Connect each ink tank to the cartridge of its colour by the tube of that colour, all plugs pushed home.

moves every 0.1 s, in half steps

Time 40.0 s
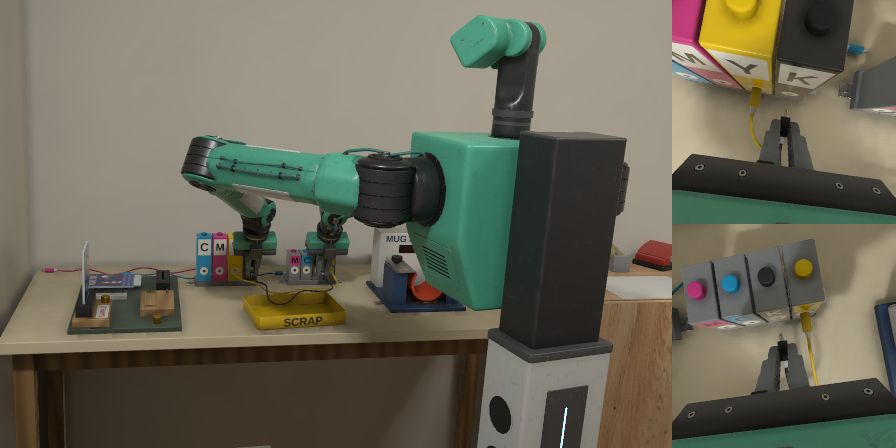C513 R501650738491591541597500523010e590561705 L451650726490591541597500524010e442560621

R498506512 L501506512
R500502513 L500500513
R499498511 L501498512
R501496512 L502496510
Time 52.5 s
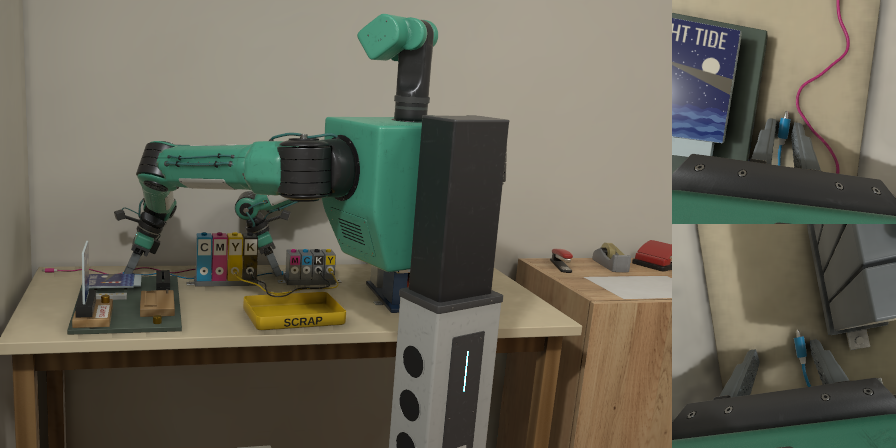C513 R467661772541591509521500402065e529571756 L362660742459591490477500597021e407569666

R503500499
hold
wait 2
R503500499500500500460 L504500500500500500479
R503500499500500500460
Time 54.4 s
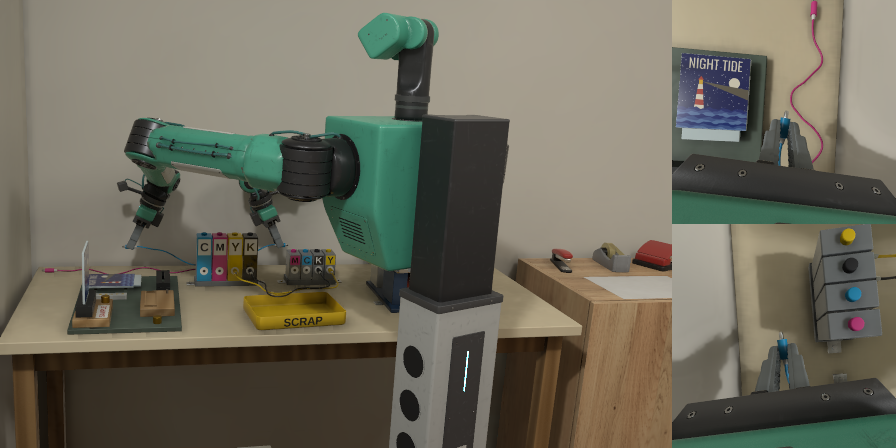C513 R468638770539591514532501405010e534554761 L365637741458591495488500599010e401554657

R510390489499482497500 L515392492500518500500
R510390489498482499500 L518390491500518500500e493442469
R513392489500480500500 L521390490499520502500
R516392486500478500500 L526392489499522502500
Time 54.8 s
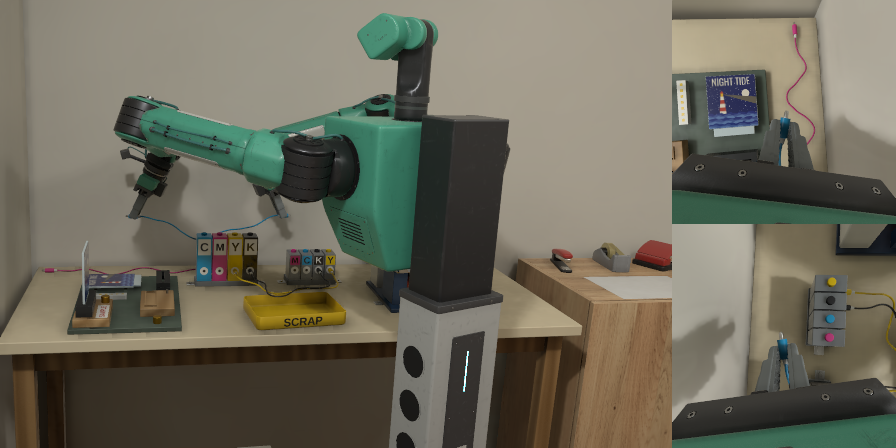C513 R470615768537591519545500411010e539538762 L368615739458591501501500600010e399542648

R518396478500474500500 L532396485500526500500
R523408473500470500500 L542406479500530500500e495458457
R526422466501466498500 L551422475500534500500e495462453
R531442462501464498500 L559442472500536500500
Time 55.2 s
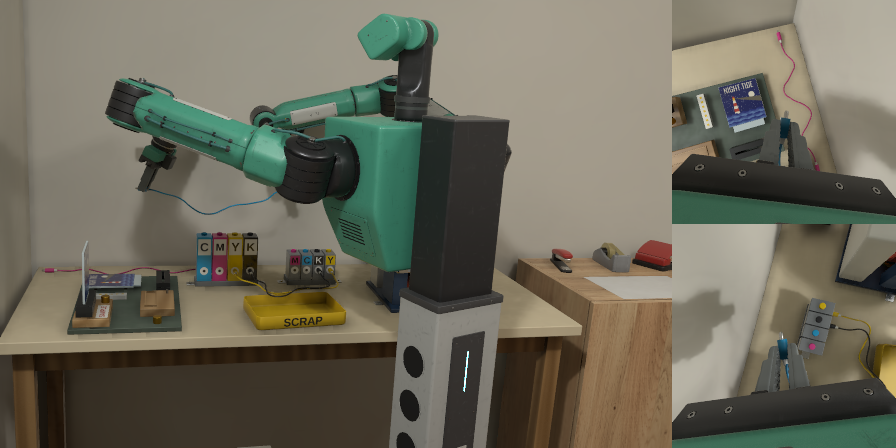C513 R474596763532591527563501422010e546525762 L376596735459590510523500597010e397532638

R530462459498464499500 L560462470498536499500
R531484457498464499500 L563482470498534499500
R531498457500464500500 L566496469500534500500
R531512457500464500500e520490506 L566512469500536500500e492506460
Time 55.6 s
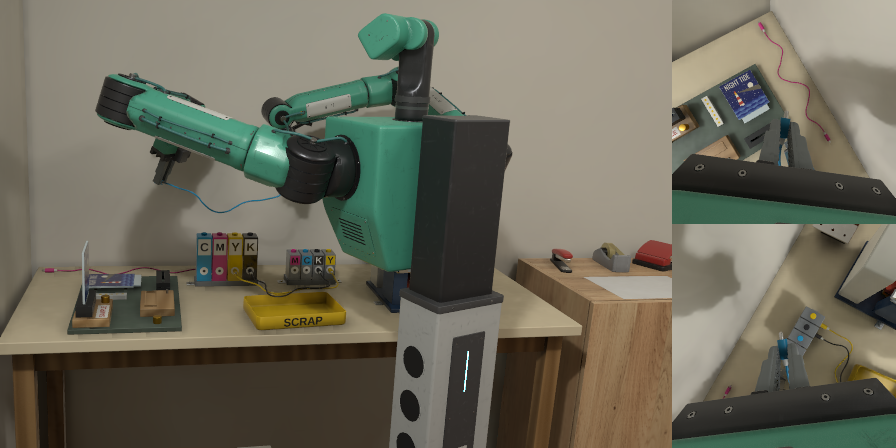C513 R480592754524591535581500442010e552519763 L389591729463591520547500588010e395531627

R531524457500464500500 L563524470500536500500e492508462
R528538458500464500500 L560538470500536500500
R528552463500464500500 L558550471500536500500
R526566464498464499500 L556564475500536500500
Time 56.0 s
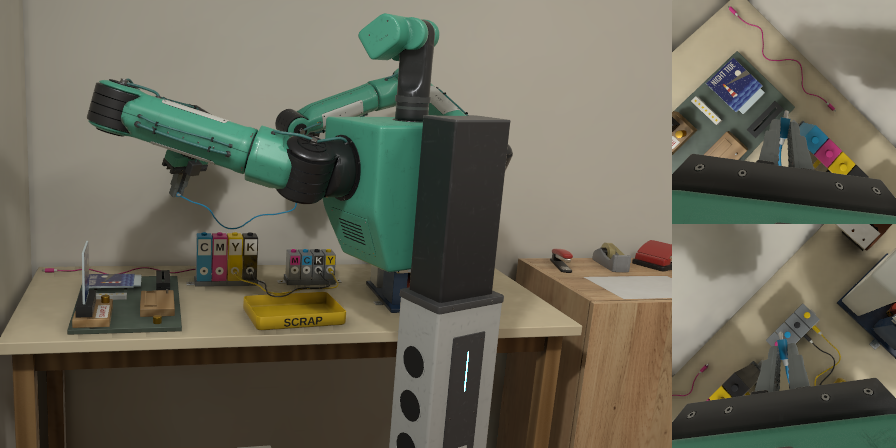C513 R485599746514590540594500465010e555520765 L401599723469590529568500573010e394534619

R525578465498464499500 L553576476500536500500
R521590468500466500500 L550586477501534498500e493534487
R520596470500466500500 L546592476499534497500
R517598471499468502500e480550508 L542596479500532500500
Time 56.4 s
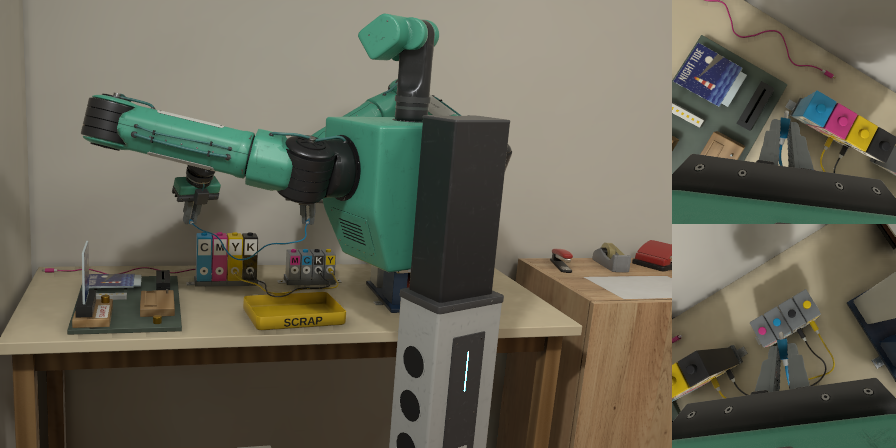C513 R489618739505590542600500490010e553529768 L411617719478591536585500553010e392542615

R516600472499468502500e478552504 L541598481500532500500
R516600474500470500500 L540598483500530500500
R517596475500470500500 L538594484500530500500
R512582486499474502500 L531582491500526500500e498536517
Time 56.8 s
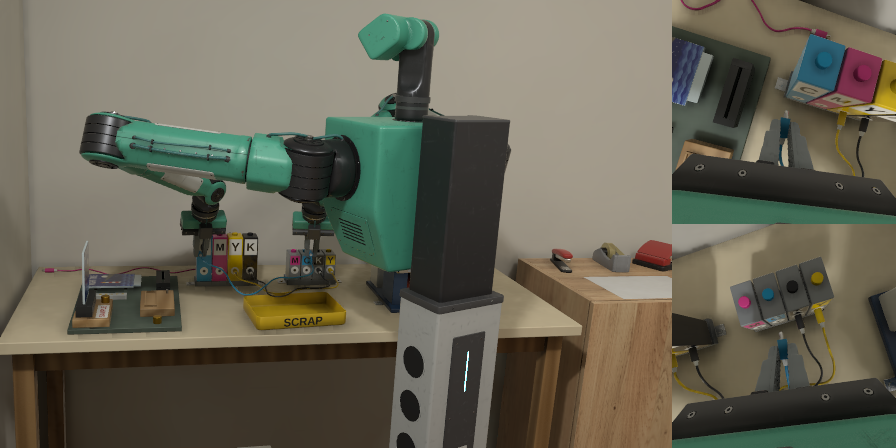C513 R492639734495590542599500513010e548540768 L419638715486591540594500533010e391551616

R508568497499480502500 L524566501500520500500e500524527
R503546511500488500500 L513542514500512500500
R500524518 L503524520
R500510513 L500510513
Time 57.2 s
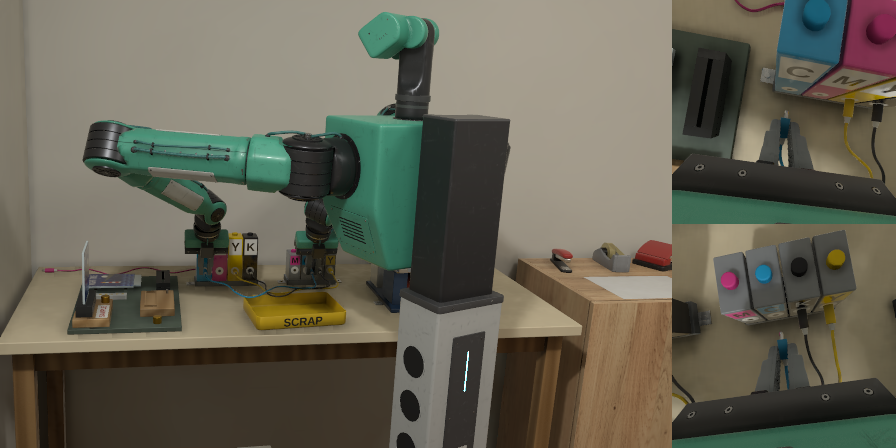C513 R493650735491590542597500523010e548546769 L421649717490591541597500523010e391555621

hold
L503496499
hold
L502498501
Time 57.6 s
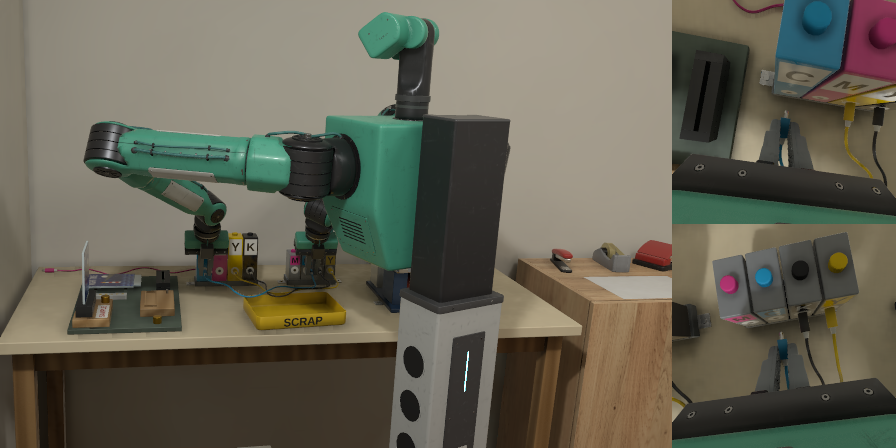C513 R493650736491590542597500523010e548547769 L421649718490591541597500523010e391555622

R499504502 L502506505
R496510503498498499500 L501512512498498499500
R495508509 L499508515
R497502514 L498502517
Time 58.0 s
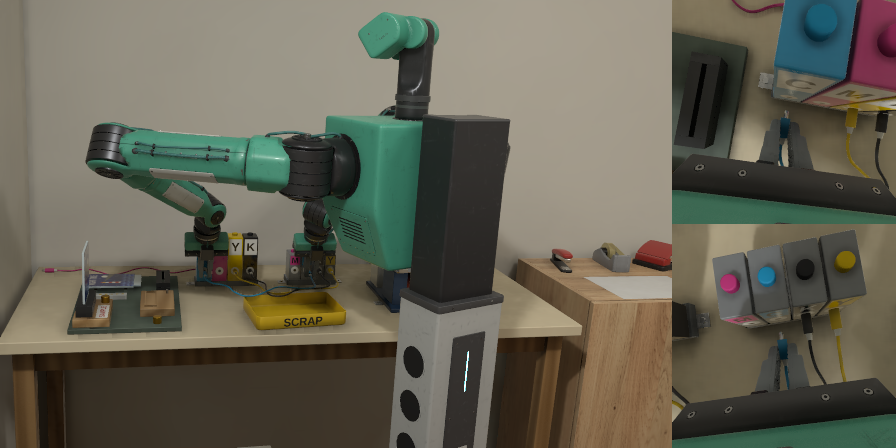C513 R492651736491591541597499523010e548548770 L421651719490591540597500524010e391556624

R499498515 L499498515
R501498512 L498498512
R500498509 L500498509
R500498509 L502498510
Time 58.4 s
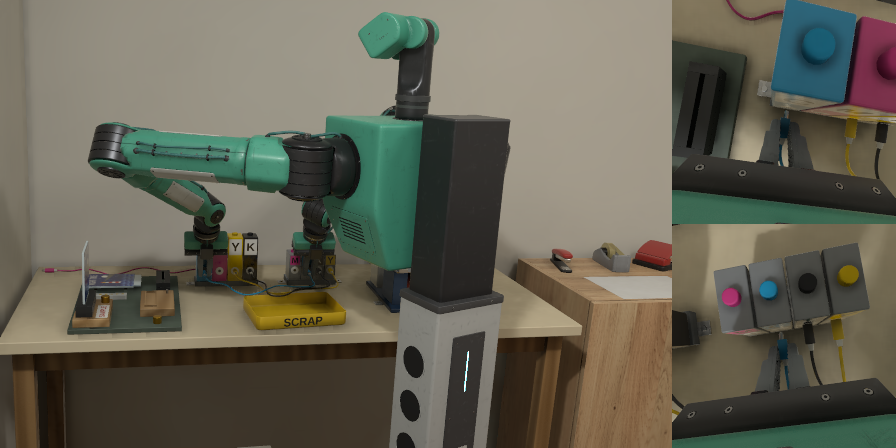C513 R491652739491591541597500523010e550547770 L420651723490591540597500524010e392556627

R499498511502500501500 L502496510
R501500512 L499496511
R500500513 L499496511502502501500
R499500515504502502500 L498496512
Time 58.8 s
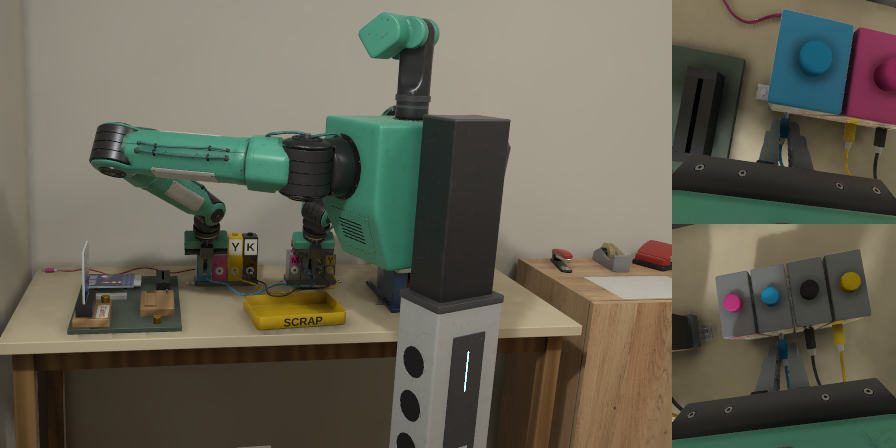C513 R491652741490591541597500524010e550547771 L420651724490591540597500524010e392556628

R499500515 L498496512504500502500
L499496511
hold
hold
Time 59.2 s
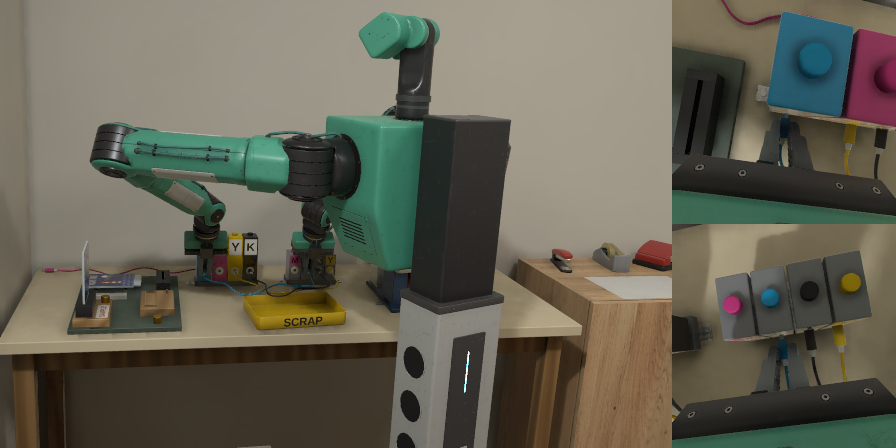C513 R491652741490591541597500523010e550547771 L420651724490591540597500524010e392557629

R500498518 L500494513
R497498523 L498494517
R497500528506502501500 L498494521506500501500
R495500531508502502500 L496494525
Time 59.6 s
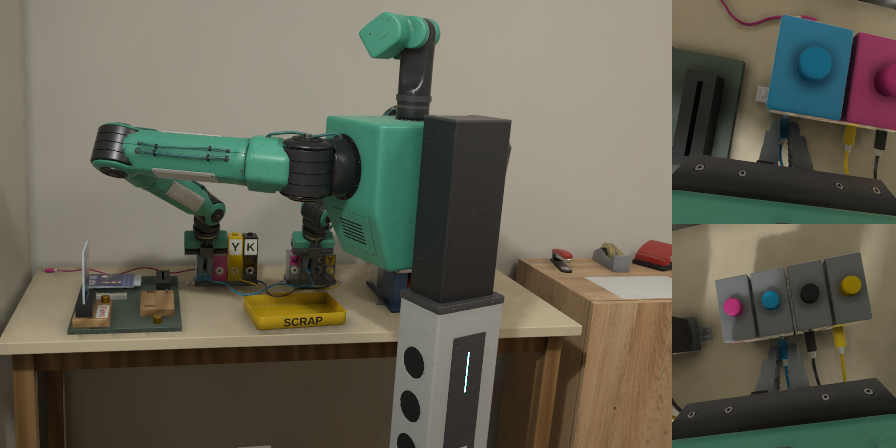C513 R490652741491591541597500523010e551547771 L419651725490591540597500524010e392557629

R496500534 L497494528
R494500537 L496494529
R496500534 L495494527507500504500
R495500536510502503500 L496494529
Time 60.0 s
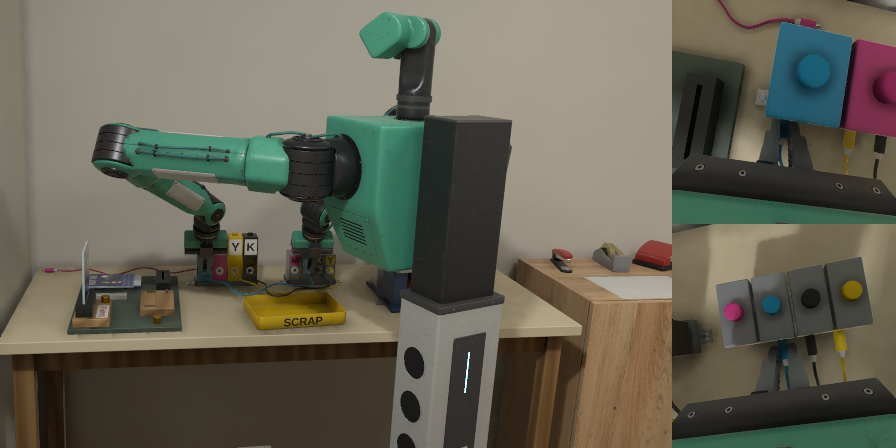C513 R490652742491591540597500523011e552547771 L419651726490591540597500524010e392557631

hold
hold
R496500525506500501500 L497494519504500500500
R500498513504500502500 L500496509503500499500
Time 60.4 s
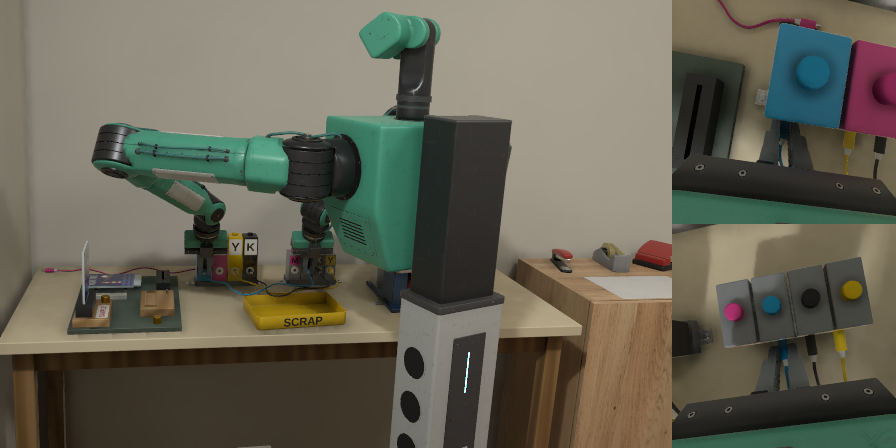C513 R490652742491591541597500523011e552547771 L419651726490591540597500524011e392557631

R501498503502500501500 L502496501502500501500
R505498496500500500500 L505496496500500500500
R505498496
hold
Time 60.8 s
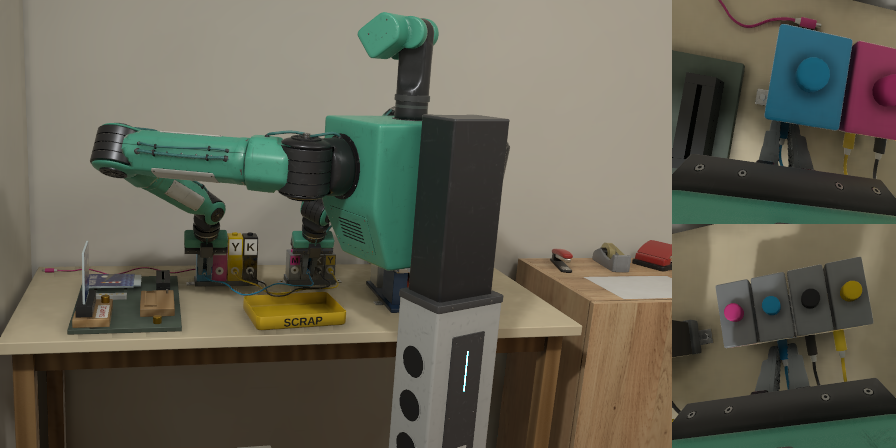C513 R490652742490591540597500523010e551547771 L419651726490592539597500524011e392557630

R504498500 L504496500
R504498502 L504496502
hold
R503498499502500501500 L504496502502500501500
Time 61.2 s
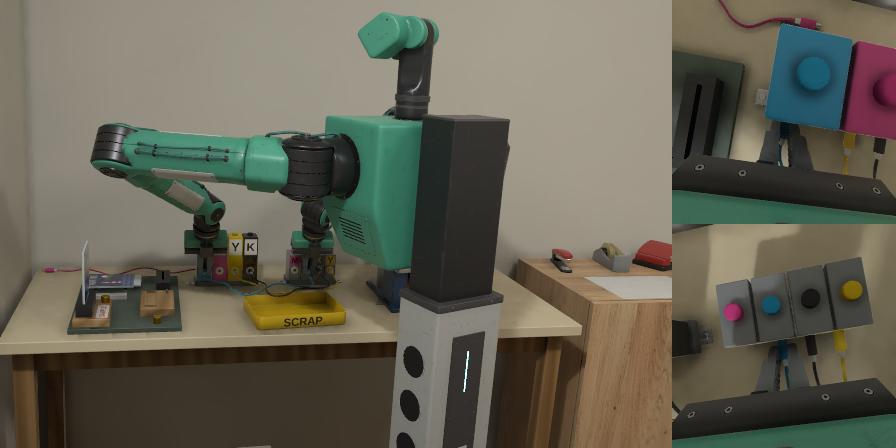C513 R490652742490591540597500523010e551547771 L419651726490591539597500524011e392557629

R503498499
hold
R503498499500500500512 L503496499500500500512
hold
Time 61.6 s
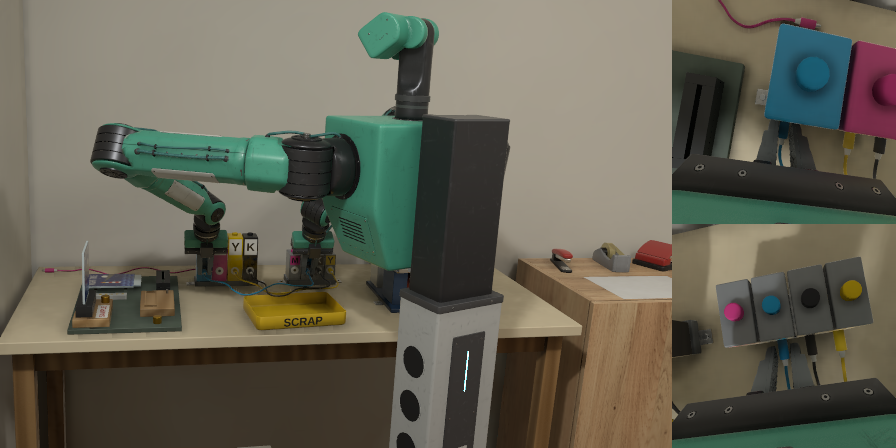C513 R490652742490591541597500523023e551547771 L419651726490591539597500524022e392557629

hold
hold
R503496499 L504496497
R504482493 L505484491
R506468485 L505464487
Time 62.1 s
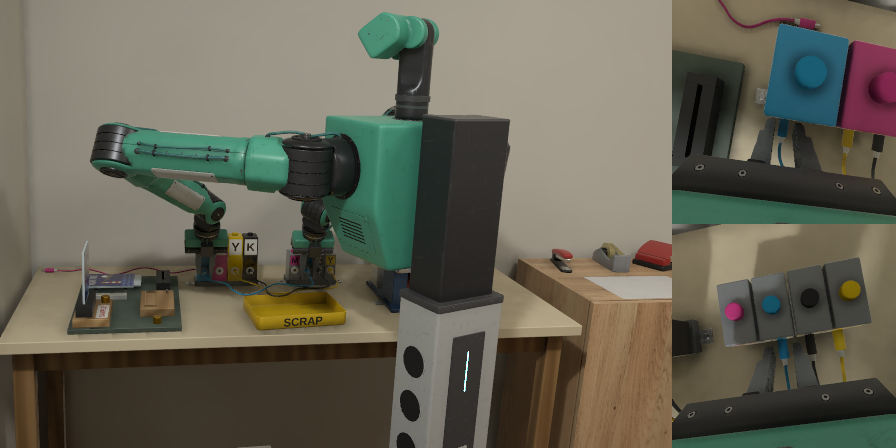C513 R490650742490591541597500523022e551546771 L420650725490591539597500524023e392556628

R507460481500502500500 L505436482502494501500e497468476
R508462484500504500500 L505414482502488501500
R509474491500508500500 L504402493500480500500
R512486499500512500500 L502406505498472499503
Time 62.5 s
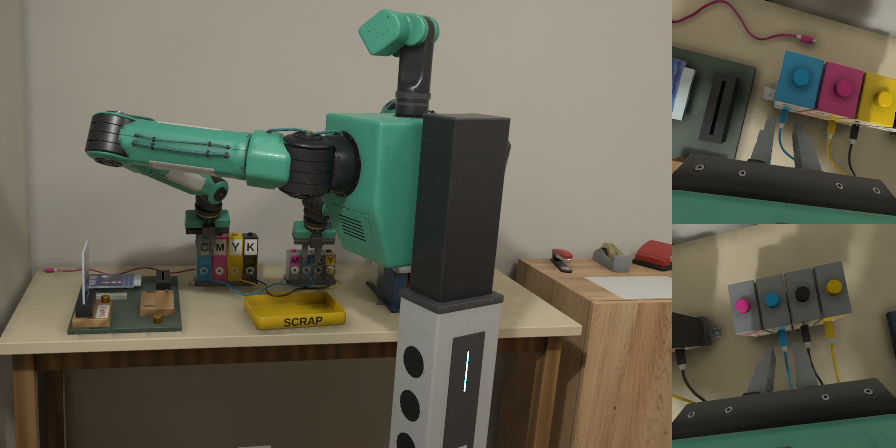C513 R491643739492591541598500520022e551542770 L420634722487591539595500532023e391549623

R516486504500514500500 L501424521500468500500e508464524
R524482506500514500500 L500450531500464500500
R530478507500516500500 L499468538499464502500
R533476506500516500503 L501478541499464502505
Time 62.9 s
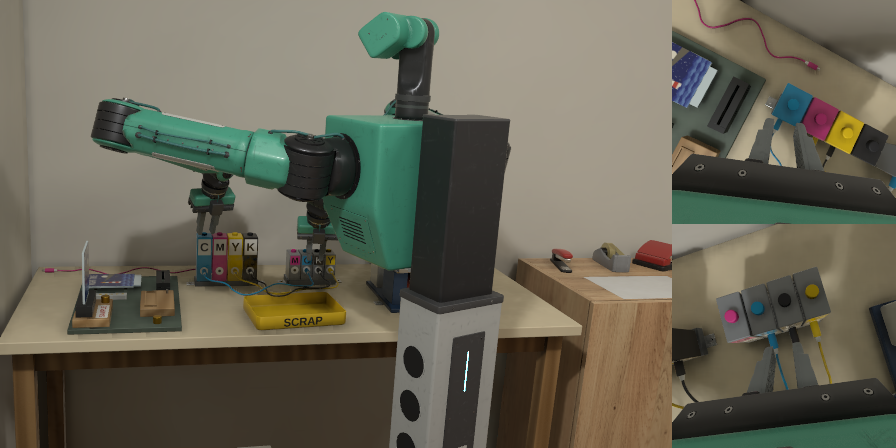C513 R496640740496591542600500510022e554540771 L419622728478591535584500555026e393543630

R535476507500516500500 L500488543500464500500
R535474507502514501500 L500496543500462500503
R535474507500514500500 L499498545500464500500
R537474508500516500500 L501498546499464502503e523500568
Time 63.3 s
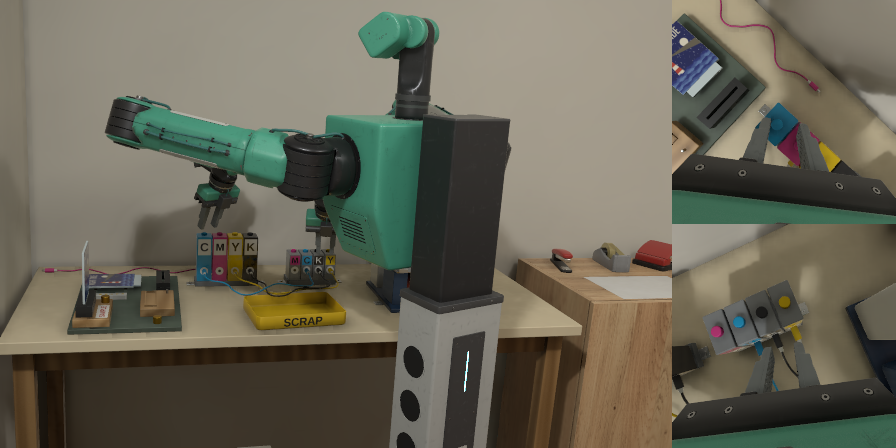C513 R502635741500591542600500499025e560537773 L419621738469591527566500575034e396543643

R537472508500516500500 L499498545501464503500e529496571
R537472508500514500500 L501498546502464501503
R537474508500514500500 L501496546500464500500
R535474507500516500503e529482504 L500498543500464500500
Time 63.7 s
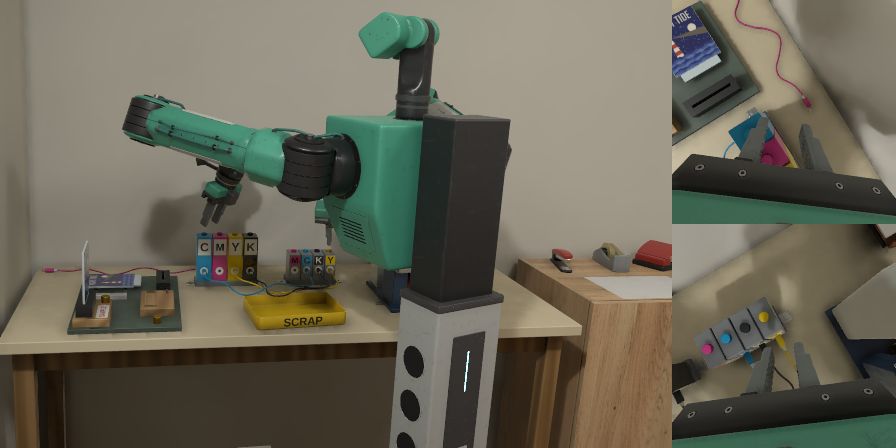C513 R510630743505591542599500488025e567534775 L418621747463591518544500590040e402543657

R535474507500516500500e527480500 L500500543500464500500
R536474505501514498500 L500502543502464501505
R533474506501514498500 L501508541501464503500
R531476505500516500500 L500518538499464502500
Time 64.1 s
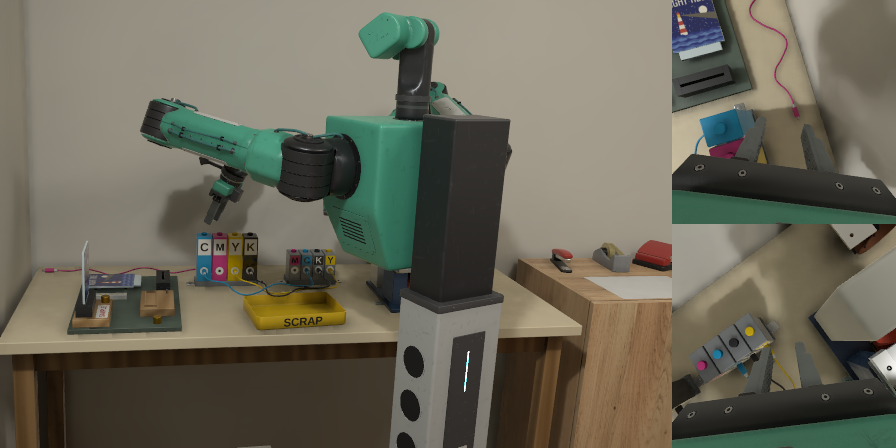C513 R516624745510591541597500477028e573529775 L418622757459591508519500598045e409545669

R529478504500516500500 L502534535500464500500
R527480505500516500500 L502548530500464500503e541540555
R521484502500514500500 L501568523500466500500e541548551
R517486502500514500500 L500584518502468501500e540556545
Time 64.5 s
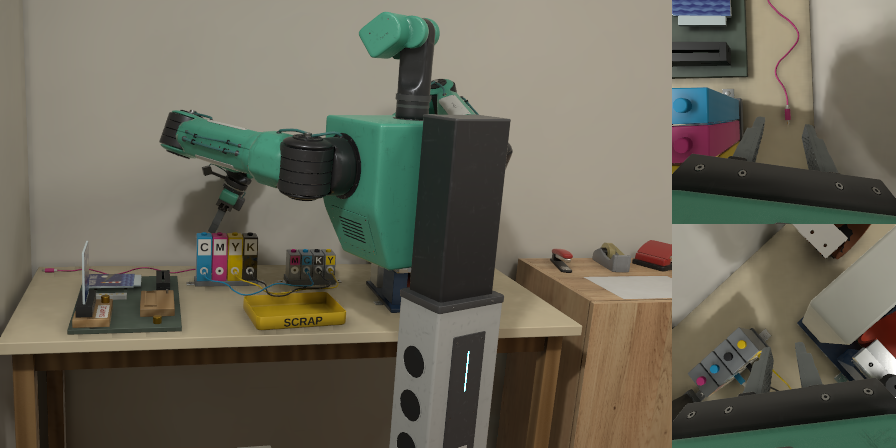C513 R522621746514591539594500466028e578527775 L418632764458591496493501600048e417553680

R512492499500510500500 L501584507502474501500
R505494498501508498500 L501570503499482502500
L501550498500488500500
R501498498502504501500 L502536496502492501500
